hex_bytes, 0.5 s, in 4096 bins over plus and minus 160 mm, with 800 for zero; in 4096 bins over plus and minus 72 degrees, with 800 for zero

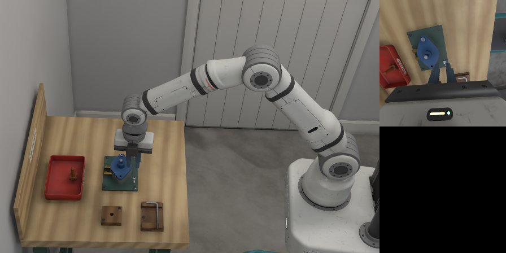R -51 1339 1183, 0 100 0, 100 0 -6, 15. Camera 1427, 6 70 71, 100 -9 0

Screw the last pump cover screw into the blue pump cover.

79883E9327F48003F9DC5
